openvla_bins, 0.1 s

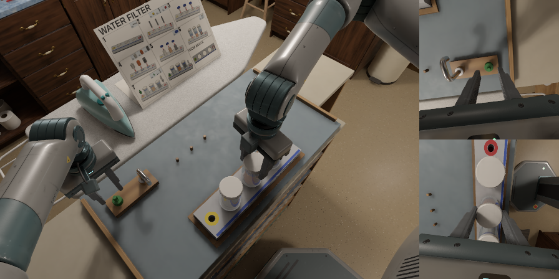R 115 66 672, 3 55 84, 61 65 -45, 58. L -263 139 681, 3 55 84, -71 60 -37, 43. Base. Camera 738, -3 -55 -83

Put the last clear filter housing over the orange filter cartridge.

128 128 129 128 126 125 107 128 128 128 128 128 128 85 128 128 128
